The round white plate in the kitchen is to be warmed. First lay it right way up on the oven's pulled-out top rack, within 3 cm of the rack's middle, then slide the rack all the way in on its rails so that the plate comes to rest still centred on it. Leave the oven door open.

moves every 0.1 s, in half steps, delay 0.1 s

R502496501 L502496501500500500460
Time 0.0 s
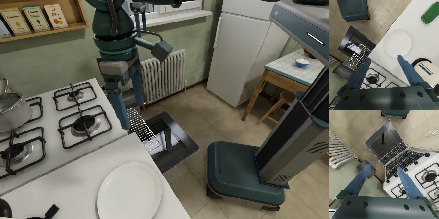C543 R467563476500600499478499402080e492500471 L478563318500600500479500402080e502500326

R507496503 L504496500497502501460
R514496508501502503500 L508496497494504504460
R529496518503504508500 L511494494488506508500
R547494528505506513500 L517492490480510511500
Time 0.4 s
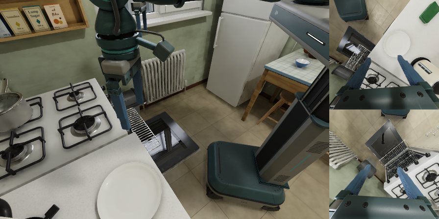C543 R468563477498600500477500403080e494500471 L479563318499600497477497403073e503500327

R564494539507508516500 L520488489475514513460
R576492546508510518500 L521484487472516516469
R579490550508512518500 L519478486469516518500
R581490551508512518500 L517474490469516518500
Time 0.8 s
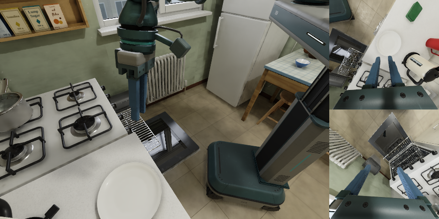C543 R482562485487599506471501404080e512500475 L483561315487597479469476408021e513500333

R580488552508512518500 L516470493469518518500
R582486553509512521500 L518464494469518518500
R582484553509512521500 L518460499469516518500
R584482554509512519500 L516456502469516518500
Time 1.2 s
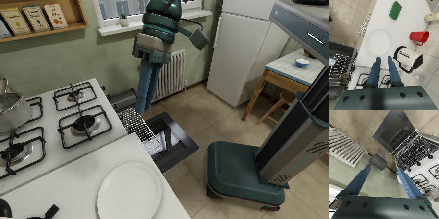C543 R499560496474596513462502407080e536500479 L486555313472587461462452421021e526500342

R584482554509510519500 L515452506469516518500
R586480555508510518500 L514450508469516518500
R588478554508512518500 L516446513469516518500
R588476554509512519500 L517442518469518518500
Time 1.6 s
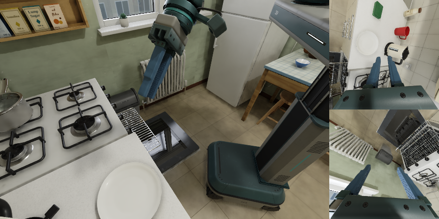C543 R516557507462590521455501411080e560500483 L488546315456573447461431439021e539500351

R583476551508510516500 L517442522470516516500
R574478546507510516500 L517444522472514515500
R557482534505508513500 L513454521479512513500
R538488522505506509500 L509468515485508509500
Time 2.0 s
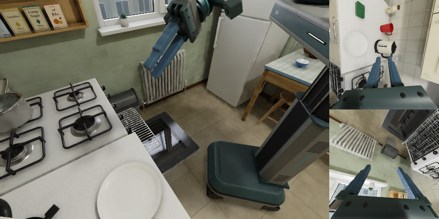C543 R533552518453584528448500415080e581500486 L492534320443555439463417459021e551500358

R521494511 L506482507491504505500
L504492502497502503500
hold
hold
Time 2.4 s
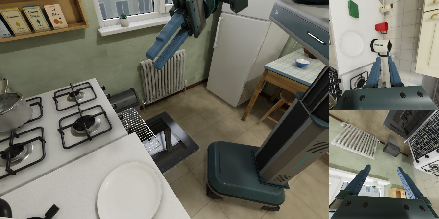C543 R536551520452582531446500416080e588500487 L492531321439550438465414464021e555500361

hold
R502500501 L503500499
R502504501 L503506499
R503512499e501516498 L500512500e500516500
R503520499e501522498 L500520500e500522500
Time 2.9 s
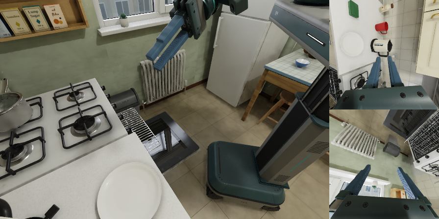C543 R536552520452582531446500416080e588500487 L492532321439550438465413464021e555500361

R501528498e500530500 L503528499e500530500
R500534500e500536500 L503534499e502536501
R502540501e499540502 L503540499e500540500
R503546499e499544502 L502546501e498544499
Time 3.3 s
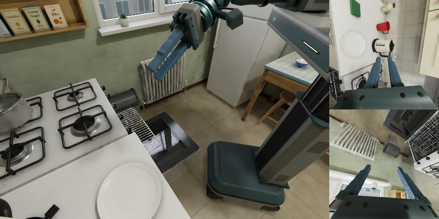C543 R536559520452582531446500416080e587506487 L492539321439550438465413464021e555506361

R503552499e497546503 L502554501e498546499
R503556499e494546504 L503556499e497546497
R502554501e497546503 L503552499e497546497
R502552501e497544501 L503550499e498544499
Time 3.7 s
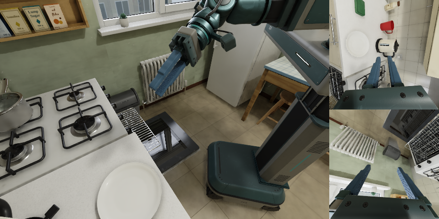C543 R536570520453583530446500416080e587516487 L492550321440552439464414463021e555516360

R503548499e500544500 L502548501e500544500
R501552498e500546500 L503550499e498546499
R501550498e497544501 L503548499e498544499
R502550501e499544502 L501548498e498544499
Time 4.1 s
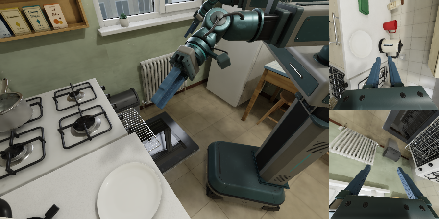C543 R536580520453583530446500416080e587526487 L492560321440552439464414463021e555526360

R502550501e500546500 L500548500e498546499
R502550501e499544502 L502550501e498544499
R501552498e497546501 L502550501e500546500
R503552499e499544502 L503550499e500544500
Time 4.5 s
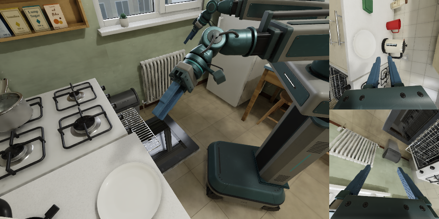C543 R536590520453583530446500416080e587536487 L492570321440552439464414463021e555536360

R503548499e500544500 L503546499e500544500
R502548501e500544500 L503546499e500544500
R502550501e499544502 L502548501e500544500
R500552500e497544501 L502550501e498544499
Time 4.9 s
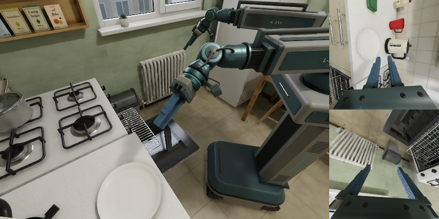C543 R536600520453583530446500416080e587546487 L492580321440551439464414463021e555546360

R501552498e497546501 L502550501e498546499
R503550499e500546500 L501550498e498546499
R503550499e500546500 L501548498e498546499
R502550501e500544500 L503548499e500544500
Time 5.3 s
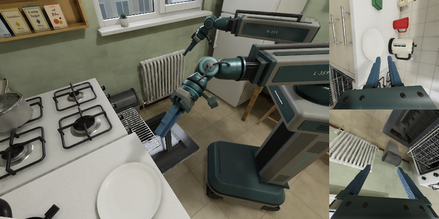C543 R536608520453583530446500416080e587556487 L492589321440552439464414463021e555556360

R500552500e497546501 L502550501e500546500
R502550501e500544500 L502548501e500544500
R503550499e500544500 L502548501e500544500
R503550499e500546500 L503548499e500546500
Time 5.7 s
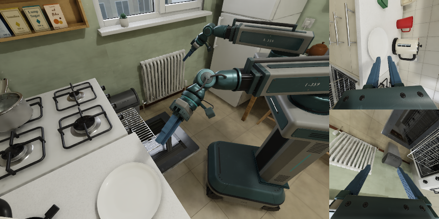C543 R536620520453583530446500416080e587566487 L492600321440552439464414463021e555566360

R501548498e500544500 L501548498e500544500
R500550500e500544500 L501548498e498544499
R502552501e499546502 L502548501e500546500
R502550501e500546500 L502548501e500546500
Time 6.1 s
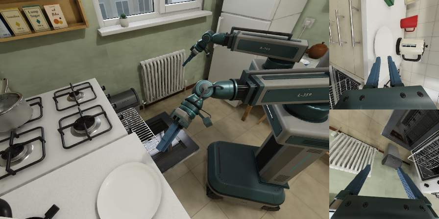C543 R536628520453583530446500416080e587576487 L492609321440551439464414463021e555576360

R503548499e503546499 L502546501e500546500
R501544498e503546497 L503542499e500546500
R501536498e506544496 L503536499e502544501
R502528501e503534497 L501528498e502534501
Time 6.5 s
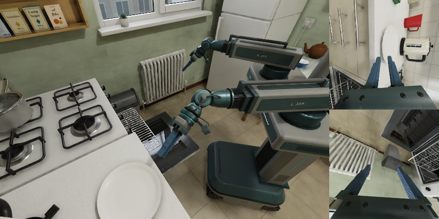C543 R536639520452582530446500416080e587586487 L492619321440550438465414464021e555586361

R502518501e502522501 L500518500e500522500
R502510501e500514500 L502510501e500514500
R503504499e500506500 L502504501
hold
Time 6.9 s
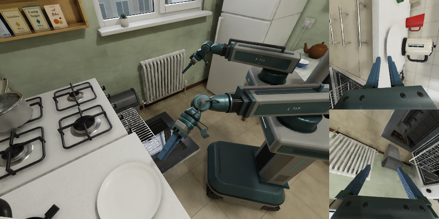C543 R536643520452582531446500416080e588592487 L492623321439550438465413464021e555592361

hold
hold
L495500491
L488502482501500498500
L479504472503500499500
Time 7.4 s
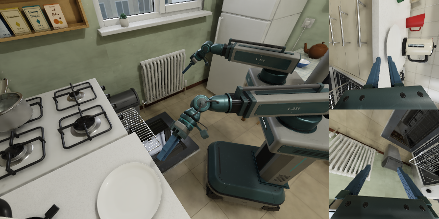C543 R536643520452582531446500416080e588592487 L491624320440550438465414464021e554592360

L473504465503498499500
L472504467503498497500
L477504473
L481504477503500499500
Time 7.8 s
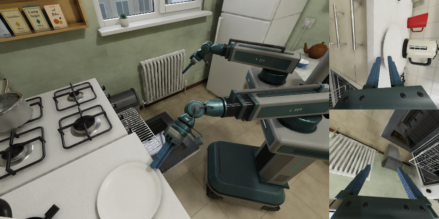C543 R536643520452582531446500416080e588592487 L486625313441553439463415462021e548592355

L484502481503500499500
L488502487
L493500491
L498498495
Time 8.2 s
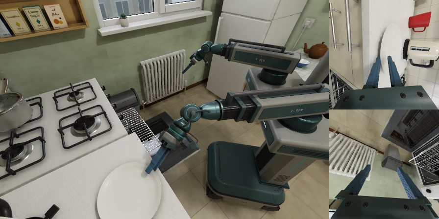C543 R536643520452582531446500416080e588592487 L483626310441554440463416461021e544592351

hold
L500498500500500500479
hold
hold
hold
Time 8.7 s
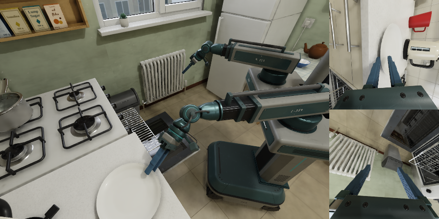C543 R536643520452582531446500416080e588592487 L482626309442554440463416460021e543592351

hold
L503496499
hold
L503492499497500501500
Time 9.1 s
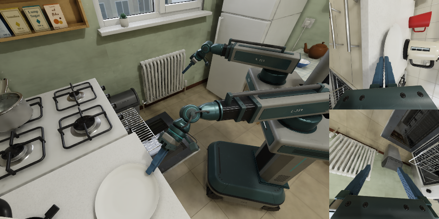C543 R536643520452582531446500416080e588592487 L482626309442554440463416460003e543592351

L501488498495500502500
L499480497493500506500
L497472497489500511500
L498464495488500513500
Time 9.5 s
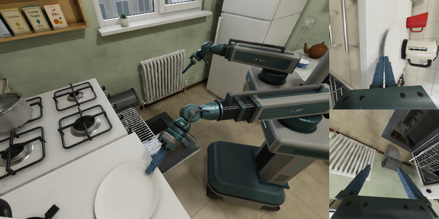C543 R536643520452582531446500416080e588592487 L482624309440551438465414463003e543592351

L499462497488500513500
L501468498489502511500
L500476500
L503486499496500505500
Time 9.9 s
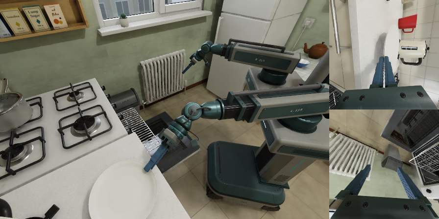C543 R536643520452582531446500416080e588592487 L481619308437542435470409470003e545592352

L502490501
L502492501497500503500
hold
L502492501
L501492509
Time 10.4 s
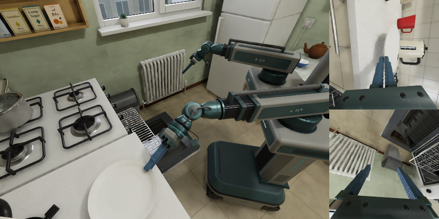C543 R536643520452582531446500416080e588592487 L481618308437542435471409470003e545592352

L499492519
L497492538497504503500
L494492556497506503500
L491494579498506504500
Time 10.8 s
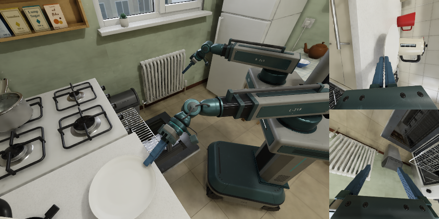C543 R536643520452582531446500416080e588592487 L480618314436541436471409471003e545592356

L488494597498508504500
L489492606497510503500
L488492608497510503500
L487494609498510504500
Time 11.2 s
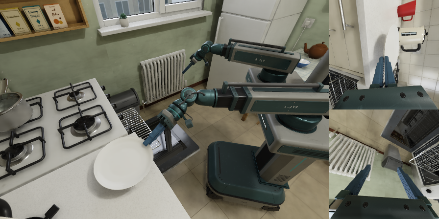C543 R536643520452582531446500416080e588592487 L478618335432541439469409473003e545592369

L487494609498510504500
L489494610498510504500
L487492609497510503500
L487492609497510503500
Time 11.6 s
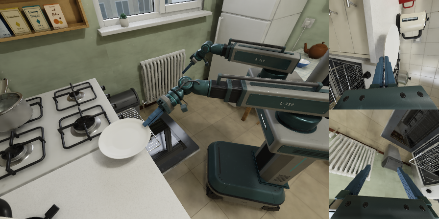C543 R536643520452582531446500416080e588592487 L475618358428541444468409475003e544592385

L489494610498508504500
L489494610498510504500
L489494610498510504500
L489494610498510504500
